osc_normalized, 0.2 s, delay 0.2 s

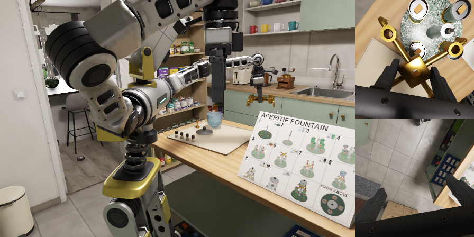R 330 -289 462, 0 0 -100, 0 100 0, 110. L 496 527 263, 13 -2 -99, -12 -99 0, 56. Base. Camera 362 -798 555, -23 93 -29, 97 23 -5

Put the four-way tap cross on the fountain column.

[0.000, 0.000, 0.000, 0.000, 0.000, 0.000, -1.00, 0.181, -0.176, -0.082, -0.005, 0.007, 0.139, 0.05, 0.000, 0.000, 0.000]
